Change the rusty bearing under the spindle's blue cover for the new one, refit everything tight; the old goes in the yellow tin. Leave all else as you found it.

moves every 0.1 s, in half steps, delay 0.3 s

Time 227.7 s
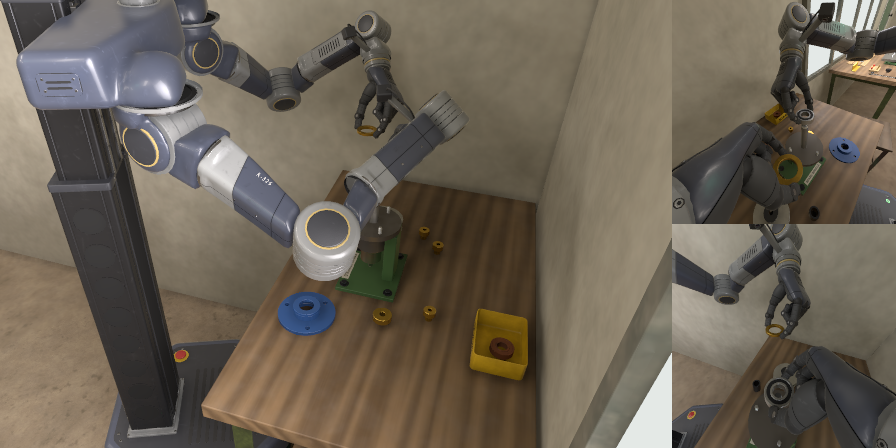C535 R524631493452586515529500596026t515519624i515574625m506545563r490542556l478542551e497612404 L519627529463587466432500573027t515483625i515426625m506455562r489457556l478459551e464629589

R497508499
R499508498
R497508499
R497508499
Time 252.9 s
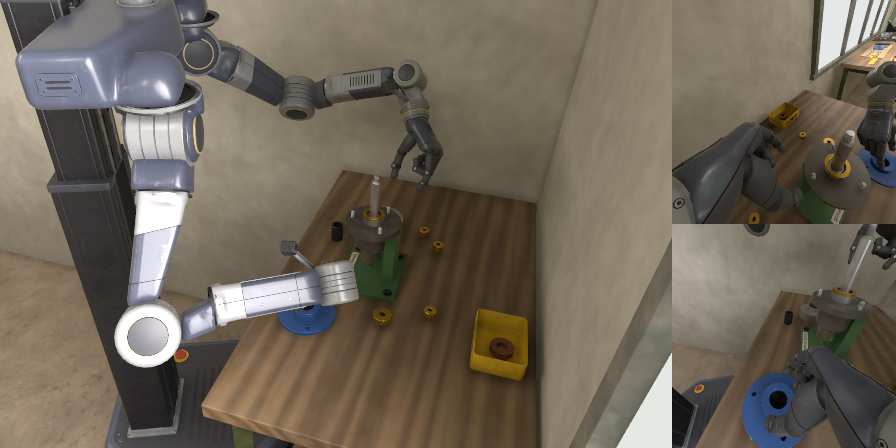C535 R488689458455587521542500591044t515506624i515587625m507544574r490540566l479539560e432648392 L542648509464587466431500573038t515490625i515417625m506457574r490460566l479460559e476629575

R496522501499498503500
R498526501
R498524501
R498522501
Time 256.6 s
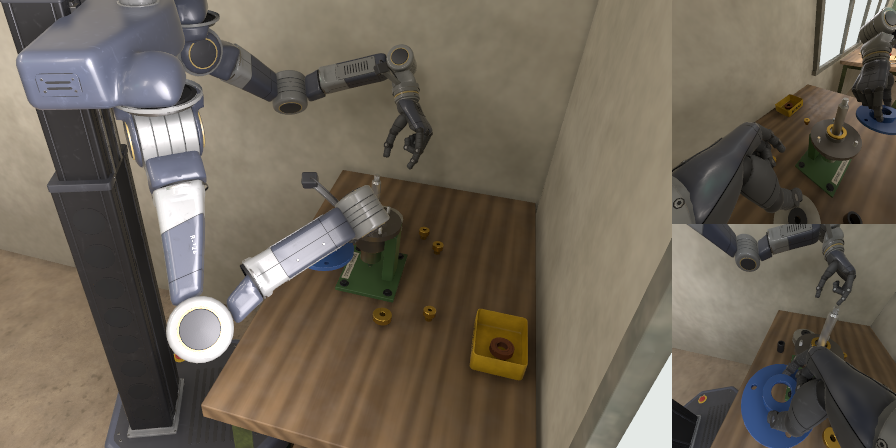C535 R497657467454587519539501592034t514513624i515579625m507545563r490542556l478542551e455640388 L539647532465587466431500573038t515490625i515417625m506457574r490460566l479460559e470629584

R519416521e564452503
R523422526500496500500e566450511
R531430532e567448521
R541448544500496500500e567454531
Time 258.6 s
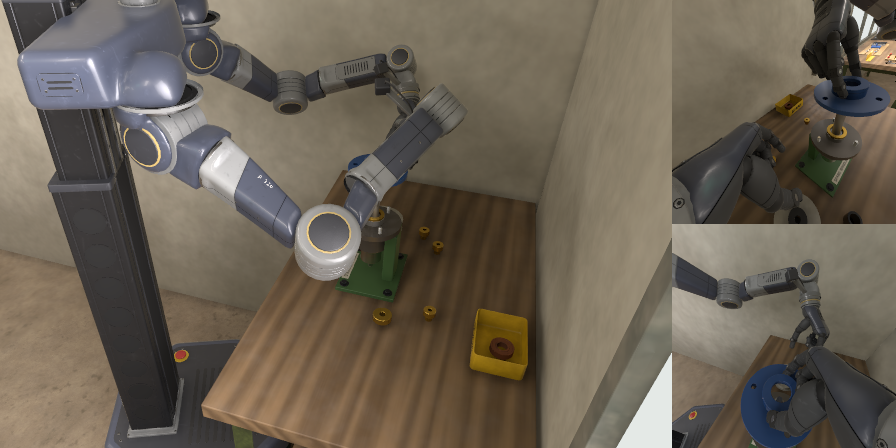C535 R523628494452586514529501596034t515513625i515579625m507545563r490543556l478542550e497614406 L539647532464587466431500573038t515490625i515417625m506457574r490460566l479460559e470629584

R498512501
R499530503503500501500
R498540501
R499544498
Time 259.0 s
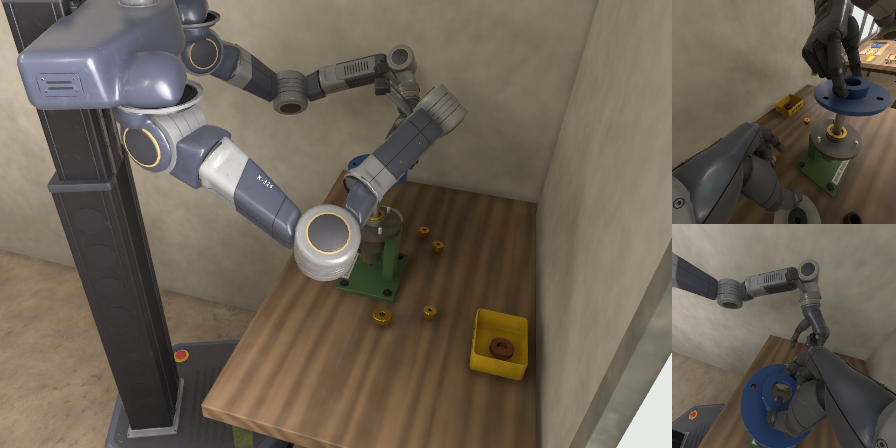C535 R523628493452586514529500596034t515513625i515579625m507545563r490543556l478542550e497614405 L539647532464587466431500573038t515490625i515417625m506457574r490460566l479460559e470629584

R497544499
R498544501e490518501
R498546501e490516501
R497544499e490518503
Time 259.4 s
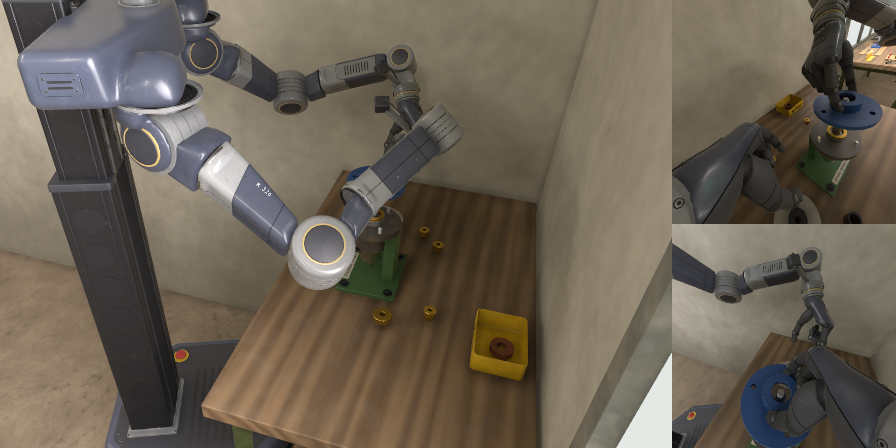C535 R523638494451586515529500596034t515513625i515579625m507545563r490543556l478542550e494620406 L539647532464587466431500573038t515490625i515417625m506457574r490460566l479460559e470629584

R497538499e492516502
R500528500
R497514499
hold
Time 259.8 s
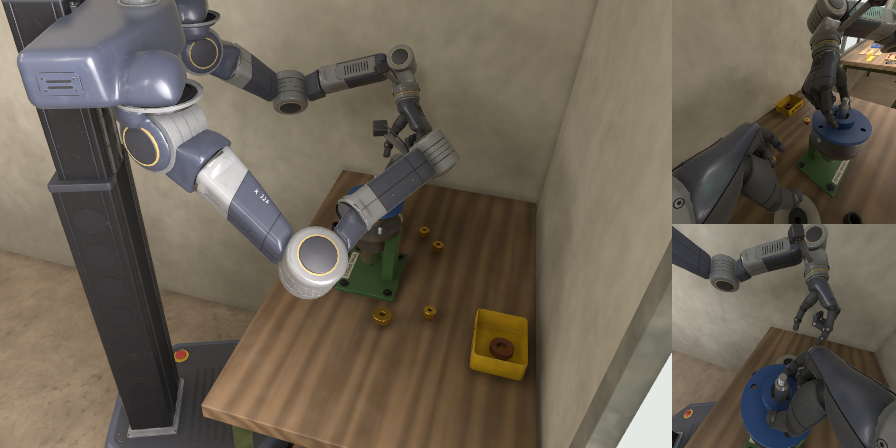C535 R523649494451586515529500596034t515513625i515579625m507545563r490543556l478542550e491625406 L539647532465587466431500573038t515490625i515417625m506457574r490460566l479460559e470629584

hold
hold
R500494500
hold
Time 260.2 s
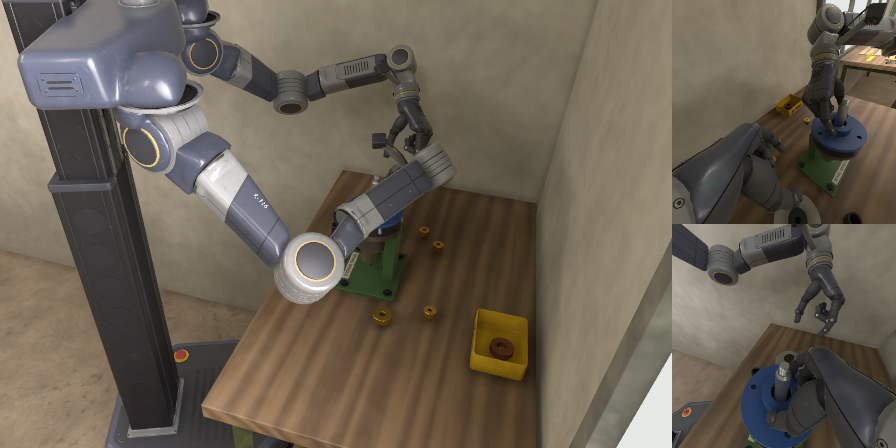C535 R523654494451586515529500596034t515513625i515579625m507545563r490543556l478542550e490627406 L539647532464587466431500573038t515490625i515417625m506457574r490460566l479460559e470629584

R497496499499500496500
R496498499498500494500
R496500499
R497500499
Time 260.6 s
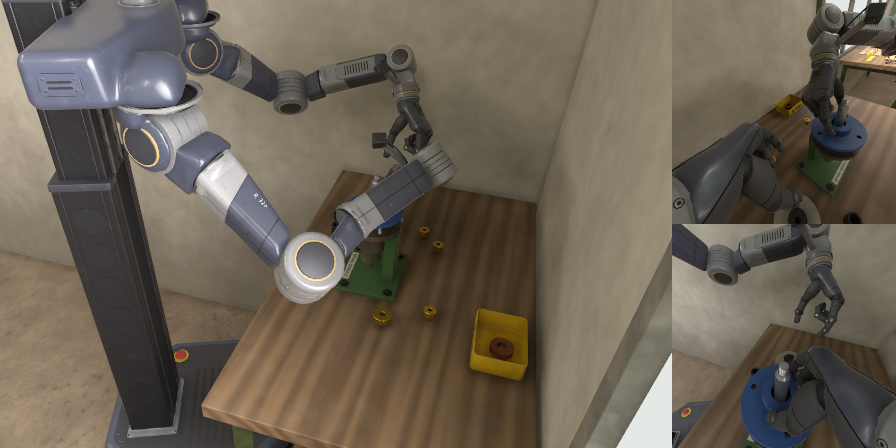C535 R523653494451586515529500596034t515513625i515579625m507545563r490543556l478542550e490627406 L539647532464587466431500573038t515490625i515417625m506457574r490460566l479460559e470629584

R499500498
R499500498
R498500501
hold
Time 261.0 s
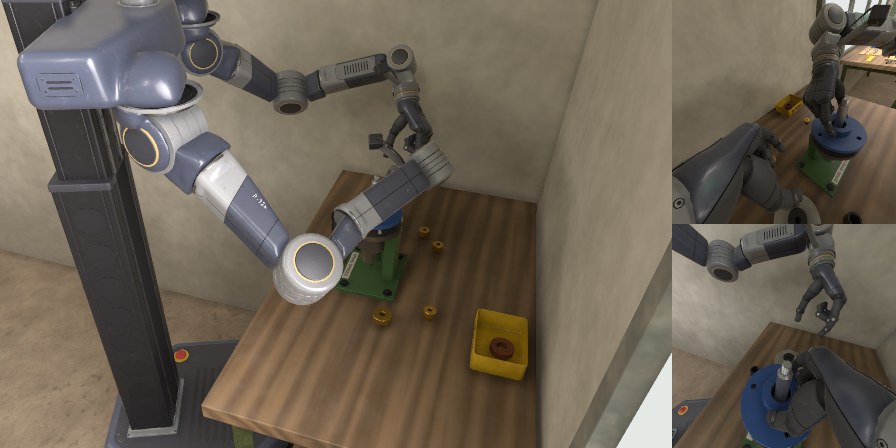C535 R523654494453587514529500596034t515513625i515579625m507545563r490543556l478542550e490627406 L539647532465587466431500573038t515490625i515417625m506457574r490460566l479460559e470629584

R498496501
R500496500
R500500500
R498504501
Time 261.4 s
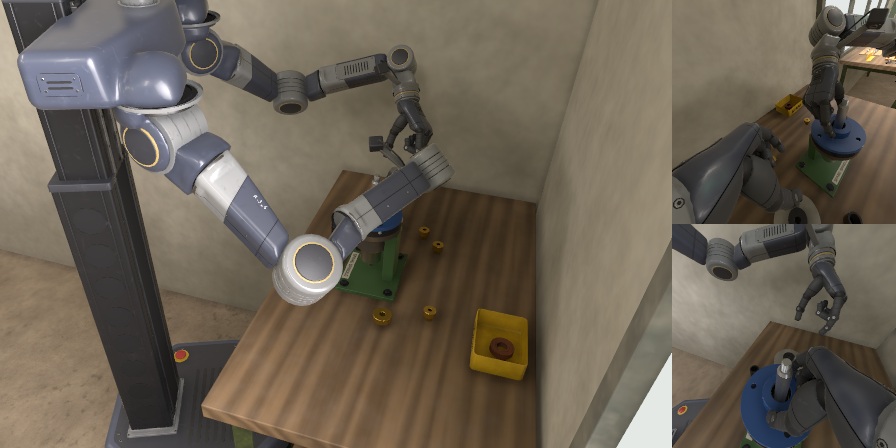C535 R523655494453587514529500596034t515513625i515579625m507545563r490543556l478542550e490628406 L539647532464587466431500573038t515490625i515417625m506457574r490460566l479460559e470629584

R497506499
R497504499
R497506499
R497506499
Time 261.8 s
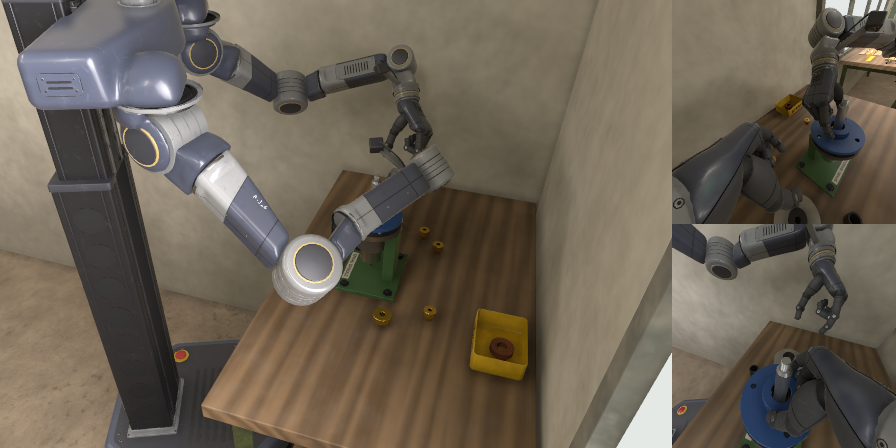C535 R523657494453587514529500596034t515513625i515579625m507545563r490543556l478542550e490628406 L539647532464587466431500573038t515490625i515417625m506457574r490460566l479460559e470629584

R497506499
R498504501
R498504501
R498506501
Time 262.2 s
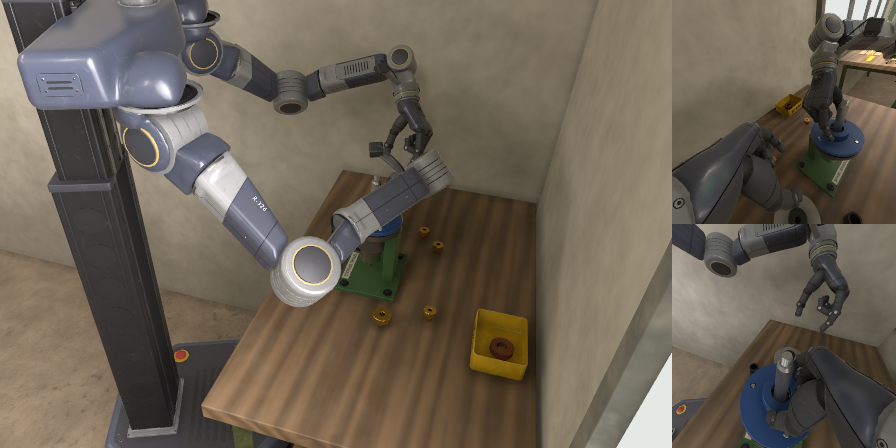C535 R523659494453587514529500596034t515513625i515579625m507545563r490543556l478542550e489629406 L539647532464587466431500573038t515490625i515417625m506457574r490460566l479460559e470629584

R497494499
hold
R498496501
hold
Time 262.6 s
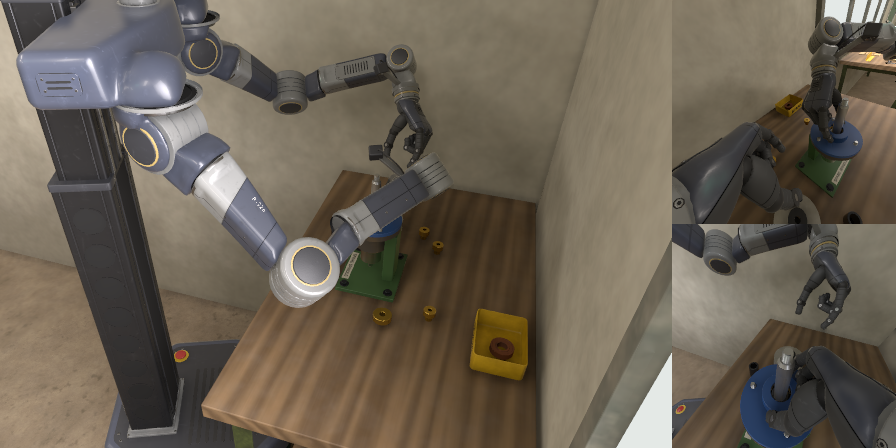C535 R524660494453587515529500596034t516513625i515579625m507545563r490543556l478542550e489630407 L539647532465587466431500573038t515490625i515417625m506457574r490460566l479460559e470629584

hold
hold
R498500501t502521496i502479496
Rt500506500i500494500
R496498499t500499500i500501500
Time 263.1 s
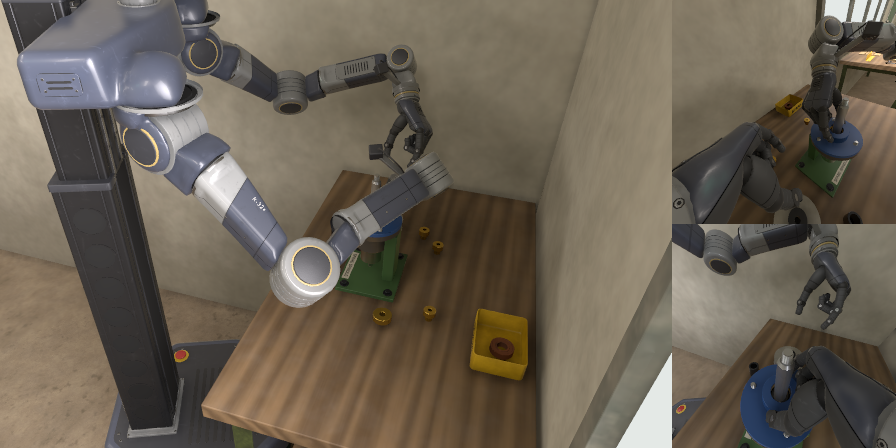C535 R523660494453587514529500596034t516513625i515579625m507545563r490543556l478542550e489630407 L539647532465587466431500573038t515490625i515417625m506457574r490460566l479460559e470629584

Rt500498500i500502500
Rt500497500i500503500
Rt500496500i500504500m500500501
Rt500494500i500507500m500499505r500499502l500499501
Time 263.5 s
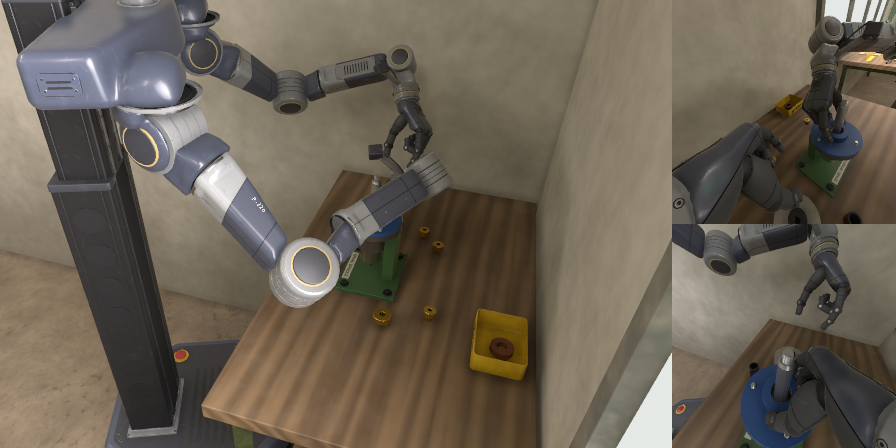C535 R523660494453587515529500596037t516511625i515581626m507545563r490543556l478542550e489630407 L539647532465587466431500573038t515490625i515417625m506457574r490460566l479460559e470629584

Rt500496500i501504500m500499506r500498506l501498505
Rt500499500m500500506r500499505l501497505
Rm500500506r500497505l501498506
Rm500500505r500498503
Rr500499503l500501503
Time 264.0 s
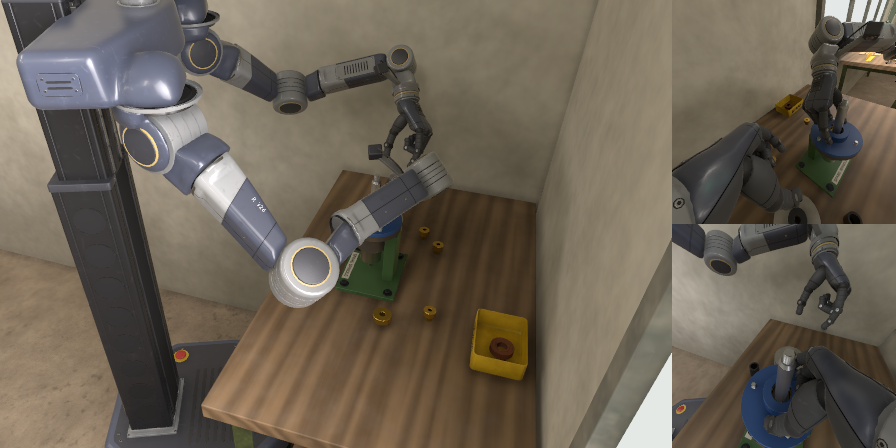C535 R523660494453587515529500596045t515505625i515587626m507544567r490542558l478541552e489630407 L539647532465587466431500573038t515490625i515417625m506457574r490460566l479460559e470629584

Rm500500502l500500502
Rr500500502
Rr500500502
Rr500501501
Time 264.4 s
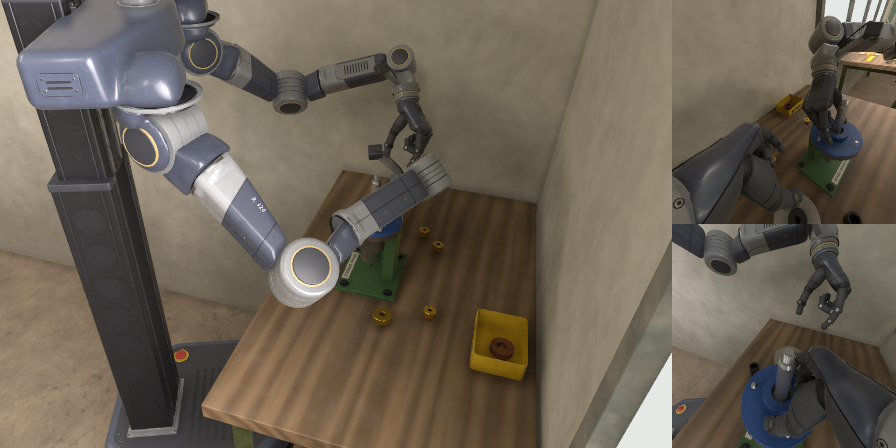C535 R523660494453587514529500596044t516506625i516587626m507544573r490539564l478539558e489630407 L539647532465587466431500573038t515490625i515417625m506457574r490460566l479460559e470629584

hold
R498494501
R498478501
R499462498499502498500
R502450493499504498500
R507448487499508496500
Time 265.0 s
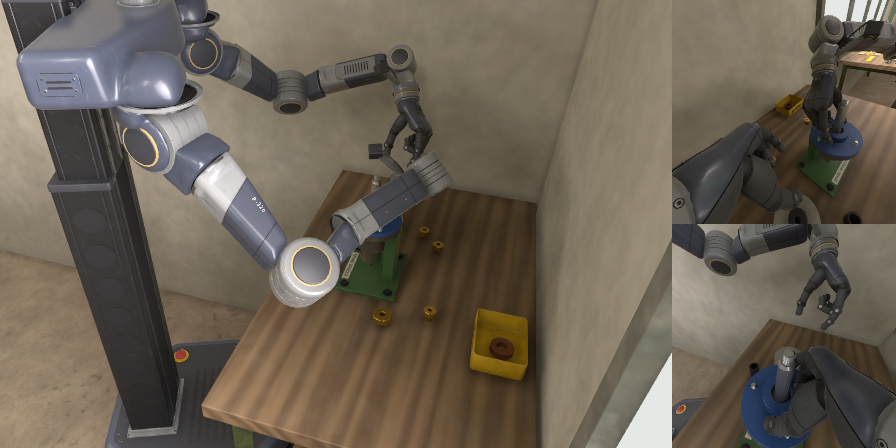C535 R523659494453587514529500596044t516506625i516587626m507544574r490540566l478539559e489630407 L539647532465587466431500573038t515490625i515417625m506457574r490460566l479460559e470629584

R517462474495518491500e498480473
R527482460493526485500e484486461
R531506452493530483500
R529526453493530483500
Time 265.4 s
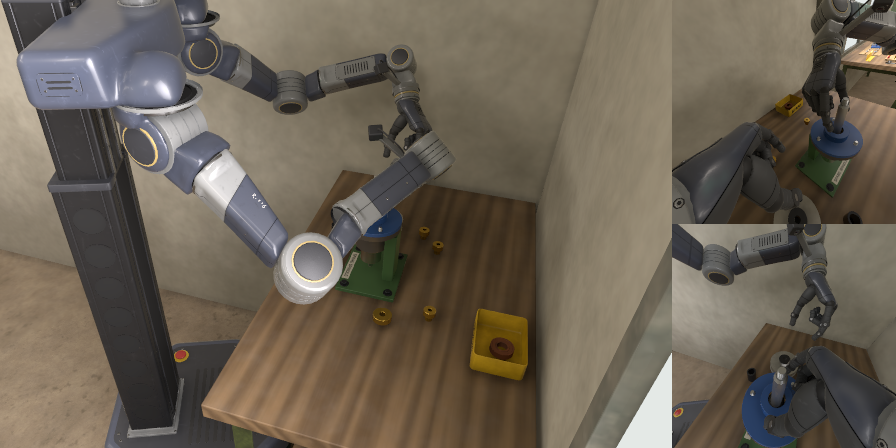C535 R525649492456589516534500594044t516506625i516587626m507544574r490540566l478539559e490626405 L539647532465587466431500573038t515490625i515417625m506457574r490460566l479460559e470629584

R529540457491530486500
R530550457489530487500
R532558456489530485500
R530562457489530485500e466520486
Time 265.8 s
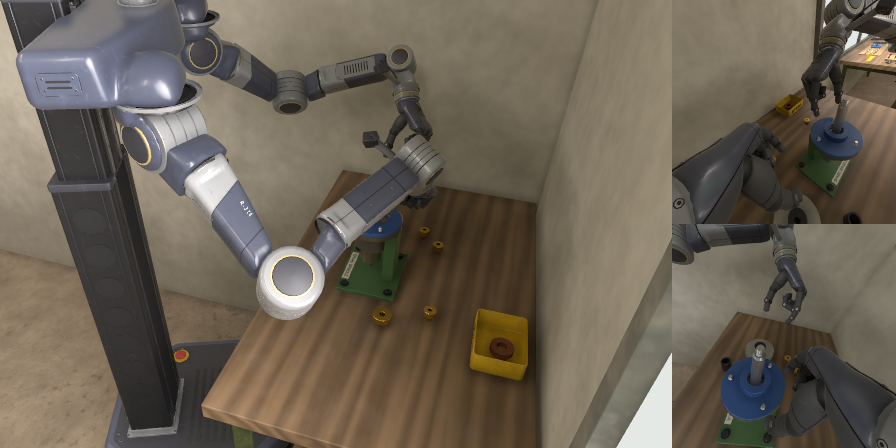C535 R532652482471594519555500584044t515506625i516587626m507544574r490540566l478539559e484626397 L539647532465587466431500573038t515490625i515417625m506457574r490460566l479460559e470629584

R530564457488530487500
R531564459486530488500
R531566459486530488500
R531564459486530490500
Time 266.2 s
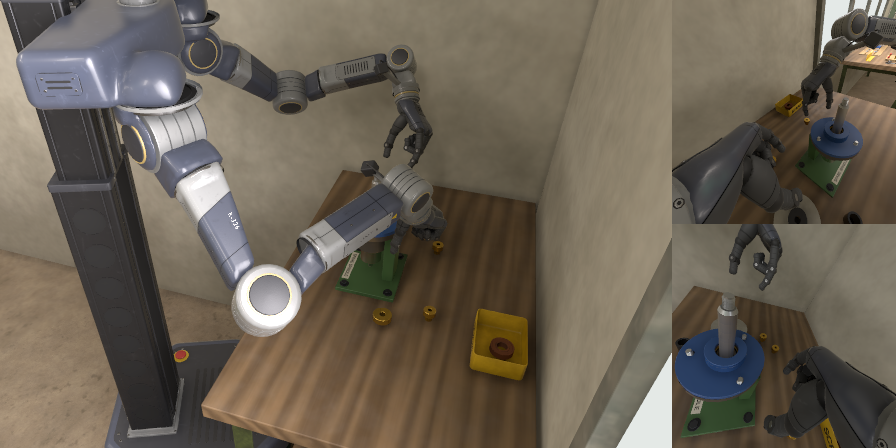C535 R540665472485598516573500569044t515506625i516587626m507544574r490540566l478539559e476631393 L539647532465587466431500573038t515490625i515417625m506457574r490460566l479460559e470629584

R532562461484528490500
R528556464485526492500
R521544472487520493500e497512511
R513528481492514494500e500506506
